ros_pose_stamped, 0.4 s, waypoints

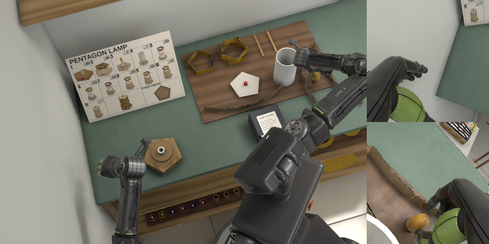R 108 -670 70, 0 -1 -100, -57 -82 1, 19, tips 15 23 124, 15 71 125, 7 44 75, -10 41 67, -21 39 60. L 533 105 245, 0 0 -100, -100 0 0, 96, tips 15 12 123, 21 -106 124, 4 -106 125, -13 -107 122, -28 -104 102. Base. Camera -68 450 1740, 30 -36 -88, -87 -48 -9
right_pose: {position: {x: 0.1085, y: -0.6705, z: 0.0697}, orientation: {x: 0.953, y: -0.302, z: -0.001, w: 0.003}}
right_gripper: {position: 0.0194}
right_thumb: {thumb_x: 0.0152, thumb_y: 0.0230, thumb_z: 0.1244}
right_index: {index_x: 0.0153, index_y: 0.0711, index_z: 0.1254}
right_middle: {middle_x: 0.0066, middle_y: 0.0437, middle_z: 0.0747}
right_ring: {ring_x: -0.0097, ring_y: 0.0407, ring_z: 0.0666}
right_little: {little_x: -0.0209, little_y: 0.0392, little_z: 0.0599}
left_pose: {position: {x: 0.5335, y: 0.1051, z: 0.2451}, orientation: {x: -0.707, y: 0.707, z: 0.001, w: 0.000}}
left_gripper: {position: 0.0960}
left_thumb: {thumb_x: 0.0151, thumb_y: 0.0120, thumb_z: 0.1231}
left_index: {index_x: 0.0211, index_y: -0.1057, index_z: 0.1242}
left_middle: {middle_x: 0.0040, middle_y: -0.1062, middle_z: 0.1253}
left_ring: {ring_x: -0.0125, ring_y: -0.1069, ring_z: 0.1215}
left_little: {little_x: -0.0281, little_y: -0.1044, little_z: 0.1022}
base: {forward: 0.0000, left: 0.0000, turn_left: 0.000}

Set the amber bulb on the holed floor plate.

right_pose: {position: {x: 0.1079, y: -0.6705, z: 0.0560}, orientation: {x: 0.953, y: -0.302, z: -0.001, w: 0.004}}
right_gripper: {position: 0.0000}
right_thumb: {thumb_x: 0.0161, thumb_y: 0.0373, thumb_z: 0.1221}
right_index: {index_x: 0.0167, index_y: 0.0568, index_z: 0.1231}
right_middle: {middle_x: 0.0066, middle_y: 0.0437, middle_z: 0.0717}
right_ring: {ring_x: -0.0097, ring_y: 0.0407, ring_z: 0.0640}
right_little: {little_x: -0.0209, little_y: 0.0393, little_z: 0.0574}
left_pose: {position: {x: 0.5335, y: 0.1049, z: 0.2450}, orientation: {x: -0.707, y: 0.707, z: 0.001, w: 0.000}}
base: {forward: 0.0001, left: 0.0000, turn_left: 0.000}
